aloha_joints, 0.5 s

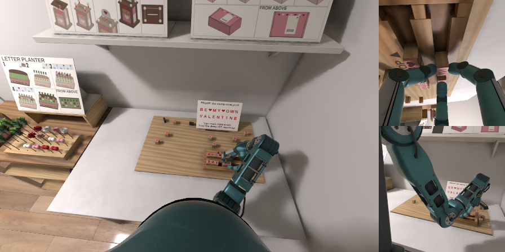R joints 36 24 100 22 -103 -168, 445 -157 63, -10 50 -86, -84 43 34, 25, tips 0 -17 152, 17 10 153, -22 13 153. Torso joints 614. Base. Camera 107 7 725, 64 6 -76, 9 -100 0
[0.635, 0.417, 1.742, 0.380, -1.802, -2.935, 0.17, 0.000, -0.017, 0.152, 0.017, 0.010, 0.153, -0.022, 0.013, 0.153, 0.614, 0.000, 0.000, 0.000]

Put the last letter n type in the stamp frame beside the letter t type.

[0.608, 0.395, 1.777, 0.371, -1.804, -2.909, 0.07, 0.000, -0.013, 0.150, 0.010, 0.006, 0.150, -0.022, 0.013, 0.153, 0.614, 0.000, 0.000, 0.000]
